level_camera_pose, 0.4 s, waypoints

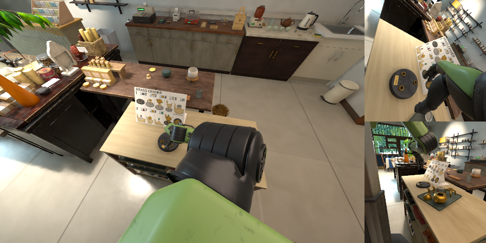R -53 652 362, 19 97 12, -62 2 79, 71, tips 15 3 125, 24 90 125, 6 90 125, -10 40 66. Base. Head -58 54. Camera 873, 0 81 59, 100 0 0
R487663341519597512438502579071t500500500i500500500m500500500r500500500 B500500500 E500500

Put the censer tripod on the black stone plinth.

R517679359517598506459501591071 E501500
